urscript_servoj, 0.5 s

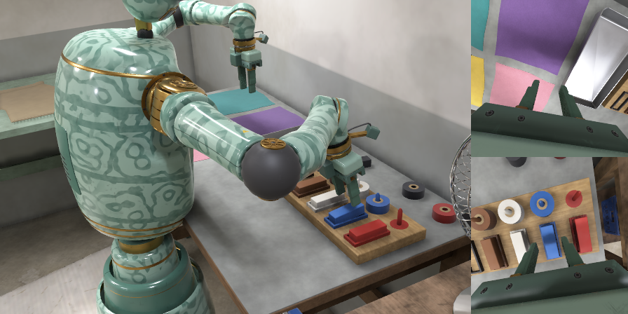R joints 83 86 -79 131 100 -90 73, 415 -371 96, 25 -1 -97, 1 -100 1, 46. L joints 117 48 -97 119 -114 108 -137, 440 196 183, 0 0 -100, 13 -99 0, 41. Torso joints 255. Base. Camera -157 -1151 689, 33 83 -45, 91 -40 -8
servoj([1.4528, 1.5069, -1.3820, 2.2883, 1.7446, -1.5676, 1.2676]) # right
rq_move(148) # right
servoj([2.0355, 0.8452, -1.6952, 2.0710, -1.9823, 1.8830, -2.3988]) # left
rq_move(161) # left
set_torso([0.255])
set_base([0.000, 0.000, 0.0000])

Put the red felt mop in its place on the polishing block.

servoj([1.4792, 1.4590, -1.3511, 2.1933, 1.8082, -1.6145, 1.2258]) # right
rq_move(116) # right
servoj([2.0353, 0.8448, -1.6953, 2.0701, -1.9823, 1.8829, -2.3993]) # left
set_base([0.000, 0.000, 0.0001])
